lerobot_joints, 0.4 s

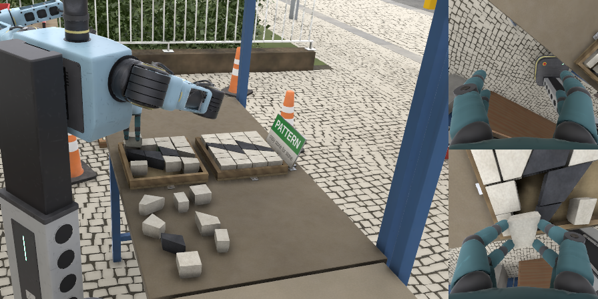R joints 67 3 -87 101 -112 96 51, 319 85 935, 0 0 -100, -71 -71 0, 42, tips 19 -29 131, 19 29 131, -19 23 130, -19 -23 130. L joints 107 95 -93 122 -84 103 -63, 352 405 1090, 0 0 -100, 0 -100 0, 112, tips 19 66 131, 19 -66 131, -19 -66 131, -19 66 131. Torso joints 754. Base. Camera -761 -1058 1646, 74 52 -44, 60 -80 7
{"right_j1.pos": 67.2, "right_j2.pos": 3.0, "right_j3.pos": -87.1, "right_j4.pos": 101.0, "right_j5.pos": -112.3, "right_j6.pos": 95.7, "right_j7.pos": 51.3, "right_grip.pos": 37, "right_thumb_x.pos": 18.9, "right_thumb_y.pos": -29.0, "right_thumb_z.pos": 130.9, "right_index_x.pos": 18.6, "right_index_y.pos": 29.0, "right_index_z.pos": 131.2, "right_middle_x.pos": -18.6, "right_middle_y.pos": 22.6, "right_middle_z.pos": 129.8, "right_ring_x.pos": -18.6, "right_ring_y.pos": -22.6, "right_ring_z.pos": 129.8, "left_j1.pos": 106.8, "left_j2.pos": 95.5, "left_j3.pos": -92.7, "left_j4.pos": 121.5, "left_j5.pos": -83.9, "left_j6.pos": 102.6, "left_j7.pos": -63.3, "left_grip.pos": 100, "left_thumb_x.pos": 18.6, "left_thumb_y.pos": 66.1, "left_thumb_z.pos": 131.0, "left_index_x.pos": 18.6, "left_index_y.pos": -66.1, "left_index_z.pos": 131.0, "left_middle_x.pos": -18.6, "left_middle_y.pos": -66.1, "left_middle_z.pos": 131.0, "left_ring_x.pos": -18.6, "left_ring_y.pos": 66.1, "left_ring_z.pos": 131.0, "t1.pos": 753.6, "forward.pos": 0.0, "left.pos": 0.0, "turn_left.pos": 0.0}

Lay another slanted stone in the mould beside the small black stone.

{"right_j1.pos": 65.1, "right_j2.pos": 3.3, "right_j3.pos": -90.0, "right_j4.pos": 99.2, "right_j5.pos": -114.9, "right_j6.pos": 92.4, "right_j7.pos": 49.8, "right_grip.pos": 24, "right_thumb_x.pos": 18.9, "right_thumb_y.pos": -13.7, "right_thumb_z.pos": 127.2, "right_index_x.pos": 18.6, "right_index_y.pos": 6.4, "right_index_z.pos": 124.4, "right_middle_x.pos": -18.6, "right_middle_y.pos": 8.6, "right_middle_z.pos": 125.1, "right_ring_x.pos": -18.6, "right_ring_y.pos": -8.4, "right_ring_z.pos": 125.1, "left_j1.pos": 106.8, "left_j2.pos": 95.5, "left_j3.pos": -92.7, "left_j4.pos": 121.5, "left_j5.pos": -83.9, "left_j6.pos": 102.6, "left_j7.pos": -63.3, "left_grip.pos": 100, "left_thumb_x.pos": 18.6, "left_thumb_y.pos": 66.1, "left_thumb_z.pos": 131.0, "left_index_x.pos": 18.6, "left_index_y.pos": -66.1, "left_index_z.pos": 131.0, "left_middle_x.pos": -18.6, "left_middle_y.pos": -66.1, "left_middle_z.pos": 131.0, "left_ring_x.pos": -18.6, "left_ring_y.pos": 66.1, "left_ring_z.pos": 131.0, "t1.pos": 753.7, "forward.pos": 0.1, "left.pos": -0.1, "turn_left.pos": 0.0}
